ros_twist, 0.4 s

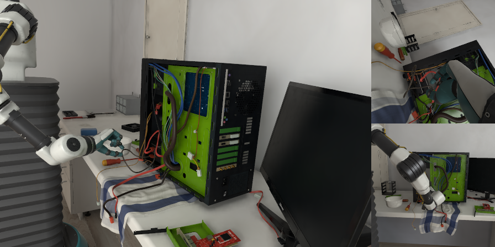R 305 -457 857, 82 3 -57, 39 69 61, 7, tips 15 31 125, 16 62 125, 6 44 74, -10 40 66, -21 39 60. Camera -17 -1414 1188, 52 83 -21, 85 -52 6

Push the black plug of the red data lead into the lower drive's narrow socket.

twist: {linear: {x: -0.058, y: -0.035, z: -0.022}, angular: {x: 0.47, y: 0.04, z: -0.52}}
gripper: {position: 0.008}
thumb: {thumb_x: 0.000, thumb_y: 0.000, thumb_z: 0.000}
index: {index_x: 0.000, index_y: 0.000, index_z: 0.000}
middle: {middle_x: 0.000, middle_y: 0.000, middle_z: 0.000}
ring: {ring_x: 0.000, ring_y: 0.000, ring_z: 0.000}
little: {little_x: 0.000, little_y: 0.000, little_z: 0.000}
